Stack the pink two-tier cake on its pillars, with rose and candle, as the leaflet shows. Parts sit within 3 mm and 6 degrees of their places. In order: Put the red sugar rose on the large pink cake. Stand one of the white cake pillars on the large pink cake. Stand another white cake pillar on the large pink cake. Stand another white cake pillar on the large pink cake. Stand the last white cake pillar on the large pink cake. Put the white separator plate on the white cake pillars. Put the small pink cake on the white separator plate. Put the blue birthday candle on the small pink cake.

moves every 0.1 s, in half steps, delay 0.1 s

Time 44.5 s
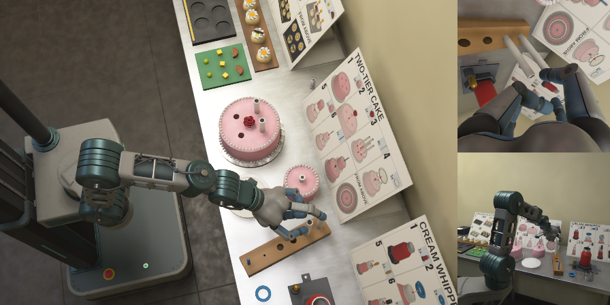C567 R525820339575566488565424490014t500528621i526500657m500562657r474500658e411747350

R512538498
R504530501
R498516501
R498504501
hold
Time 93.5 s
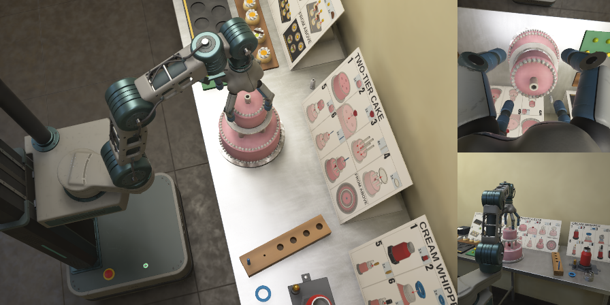C567 R486796420500600500546500589126t500427658i573500658m500573658r427500658e423747387

R499494498
hold
hold
Rt500513500i490500500m500491500r509500500
Rt500527500i483500501r517500501
Rt500512505i487500502m500491500r514500502
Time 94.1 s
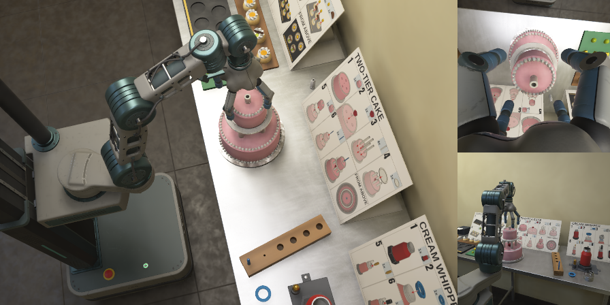C567 R486795420500600500546500589122t500430658i571500658m500571658r429500658e423747388

Rt500516502i490500502r512500501
Rt500525495i490500501r511500501
Rt500529494i489500501r512500501
Rt500527491i489500501r511500501
Rt500523490i489500500r511500500
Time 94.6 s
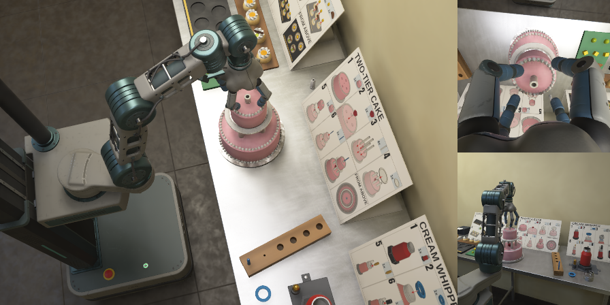C567 R486795420500600500546500589075t500469656i552500660m500563658r449500660e423747388

Rt500521490i489500500r512500500
Rt500518491i488500499r512500499
Rt500516492i489500499r512500499
Rt500515491i489500498r512500498
R499498498t500515490i489500498r512500497
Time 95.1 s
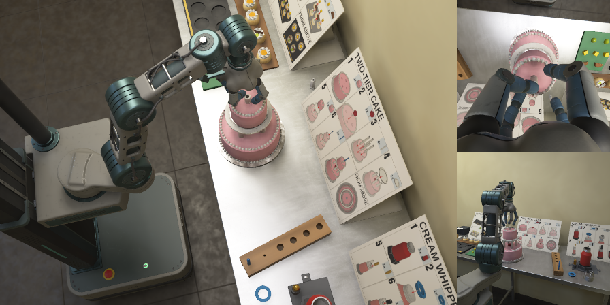C567 R486795420500600500546500589043t500501643i535500660m500563658r466500660e423747388

R499492485501506496500t500514489i490500498r508500498
R499486468504512492500t500514489i493500499
R497484446505520490500t500513489
R495486434505524485500t500509491
R496492436503522486500
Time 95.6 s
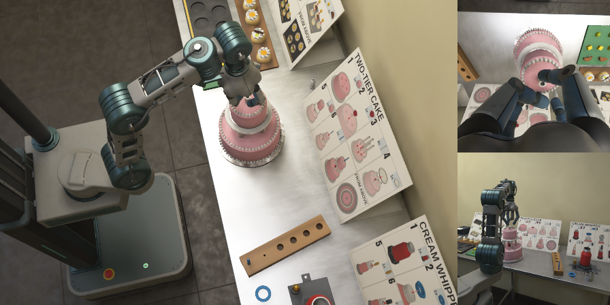C567 R485793413505600502553496585020t500524626i523500657m500563658r477500657e419746383

R497496444504518488500e457492509
R497500452503518490500e455496535
R493500445502520489500e447498543
R492500426503526486500e443500531
R494500413505530483500e446502515
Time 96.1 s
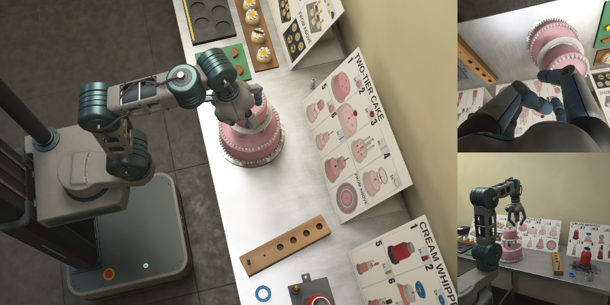C567 R485792397518598504567485572015t500528621i522500657m500563658r478500657e405744385

R494502408506530481500e453504506
R495506410504530482500e458506501
R494510413504530482500e461506499
R494514413504530482500e468508501
R494516413506532483500e473508501
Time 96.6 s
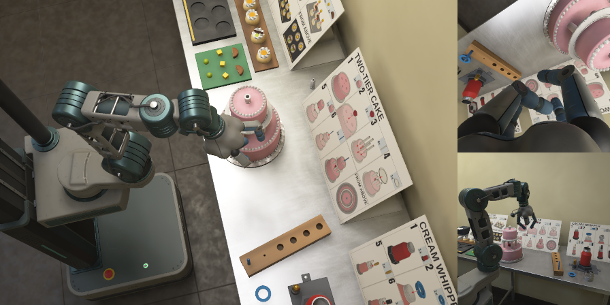C567 R484794374535594502581469550015t500528621i522500657m500563658r478500657e392745386

R494520415506530483500
R495524417504530482500
R493528417504530482500
R495530421506530481500
R495534421506530481500
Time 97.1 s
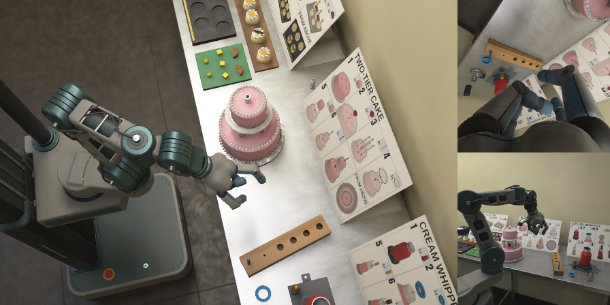C567 R483800350550587495585453524015t500528621i522500657m500563658r478500657e387747386

R495540423506532483500
R495548429506532483500e511500502
R495554434504530482500e516498503
R495560440504530482500
R496568448506530483500
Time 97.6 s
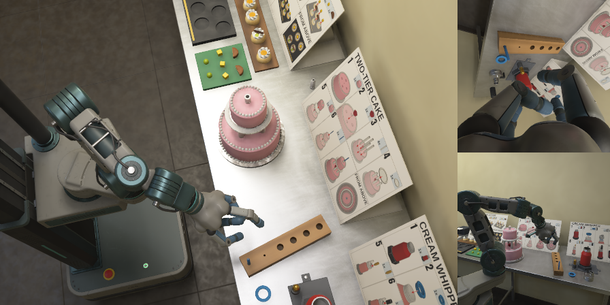C567 R482811330561578484578438497015t500528621i522500657m500563658r478500657e389747385

R498570460505528483500
R500566477503524486500e541490496
R499558485504522488500e560488506
R500546494503518490500e555490504
R499534496502512493500e535494498
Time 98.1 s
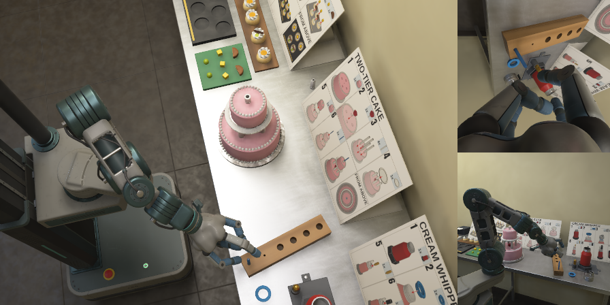C567 R482828319566569472565428475015t500528621i522500657m500563658r478500657e399745383

R497518499e518498498
hold
hold
hold
R512512498
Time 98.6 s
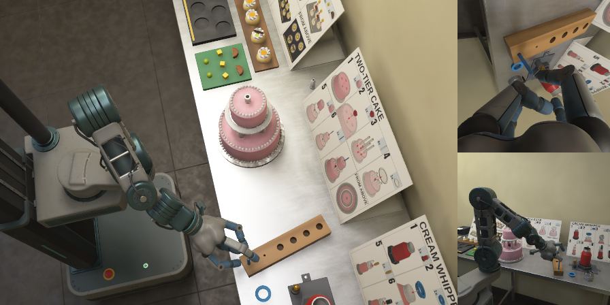C567 R481833319567568469561426471015t500528621i522500657m500563658r478500657e404744382

R521526492
R523538492e536504464
R516544492e539510467
R509540497e530512472
R504532499e518510480
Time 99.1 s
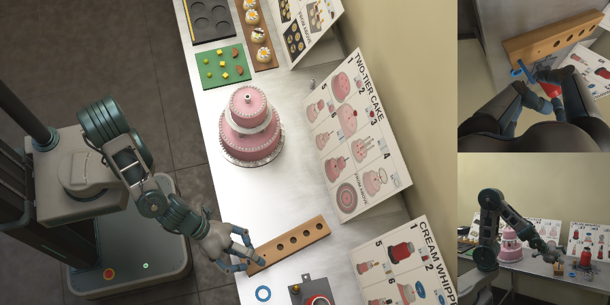C567 R486840317567568469561426471015t500528621i522500657m500563658r478500657e411745375

R500518500
hold
hold
Ri493500500r507500500
hold
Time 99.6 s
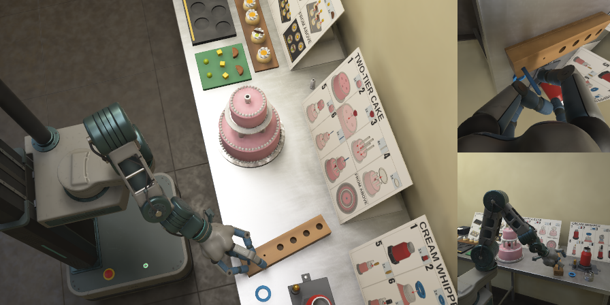C567 R486845317567568469561426471015t500528621i522500657m500563658r478500657e413746372

Ri493500500r507500500
Ri493500500r507500500
Ri492500499r507500499
Rr507500499
Ri493500498r508500498
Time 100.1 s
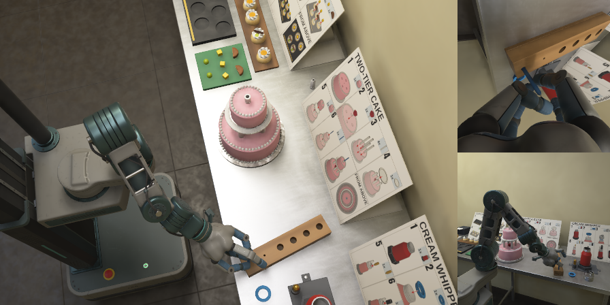C567 R486845317567568469561426471015t500528621i512500658m500563658r488500658e413746372

Ri489500496r510500497
Ri487500493r512500495
Ri485500492r514500493
Rr515500492
Ri485500492
R500496500
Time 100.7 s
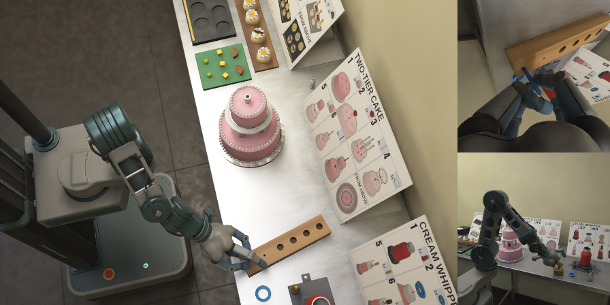C567 R486845317567568469561426471015t500528621i511500658m500563658r489500659e413746372

R500480500
R500458500
R499436503500498500500
R499420504500494500500
R500406511500490500500
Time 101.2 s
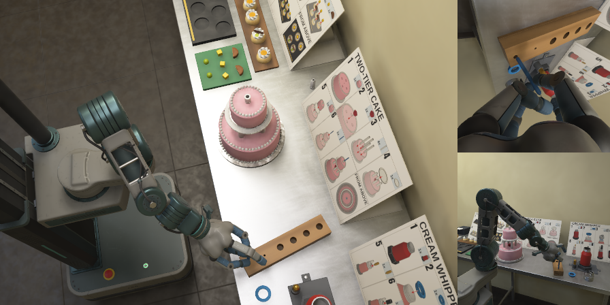C567 R486834317567568470562426472015t500528621i511500658m500563658r489500659e409745378

R501398519500486500500e476496556
R500396530500484500500e478500551
R502398540500484500500
R503404550500484500500
R504412563502484499500
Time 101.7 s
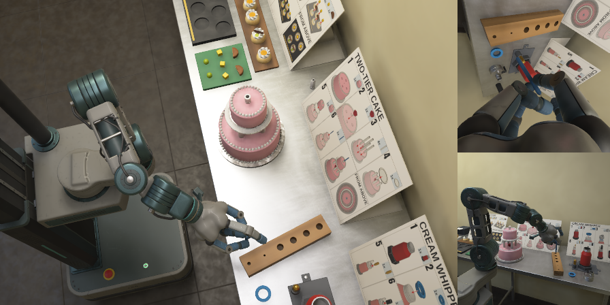C567 R486807325570567478565426480015t500528621i511500658m500563658r489500659e402744393

R501420574502482499500
R502426580500482500500
R502434587500482500500
R503442595502484499500
R503450597502484499500
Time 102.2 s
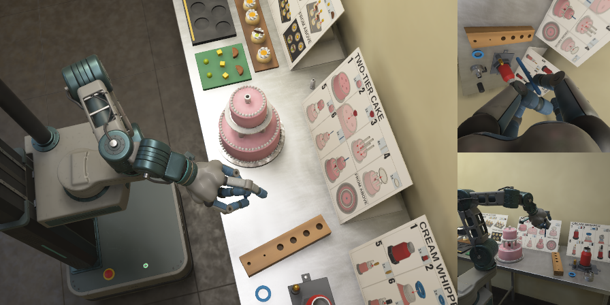C567 R486787347573567489567426490015t500528621i511500658m500563658r489500659e396747404

R505456600500482500500
R504462603500482500500
R502468606502482499500
R502472606502484499500
R502478606500484500500
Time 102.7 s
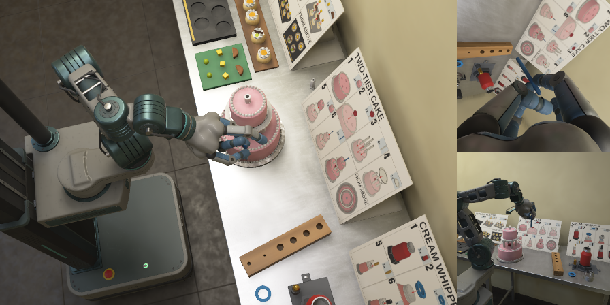C567 R487776375574567500567426500015t500528621i511500658m500563658r489500659e388749412

R503482607500482500500
R503488607502482499500
R503494607502484499500
R501500608500484500500
R501508602500486500500
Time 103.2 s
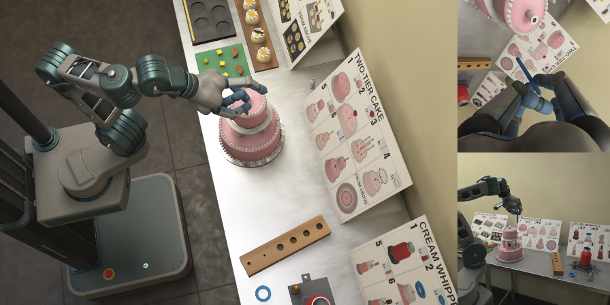C567 R487773404573568512567426510015t500528621i511500658m500563658r489500659e378749415

R502518587499488498500
R500530553499492498500
R499534522
R501522502
hold
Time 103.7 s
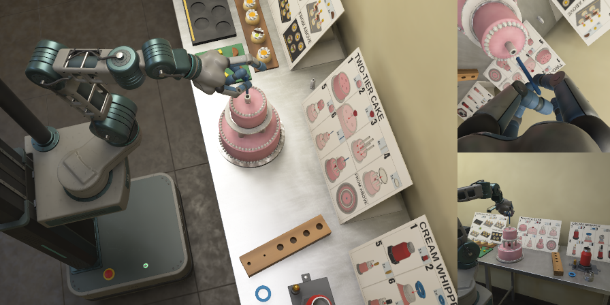C567 R487779420572567517566426515015t500528621i511500658m500563658r489500659e371748416

hold
hold
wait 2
R498504501498500501500
R497510503497500503500
R497512503
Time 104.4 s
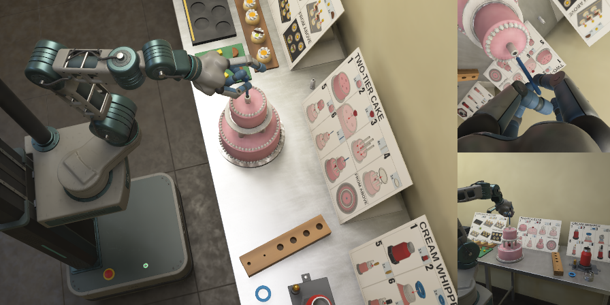C567 R487780420572568516566426516015t500528621i511500658m500563658r489500659e371748416

R500512500
R501510497
R502506499
R502504499
R502506499
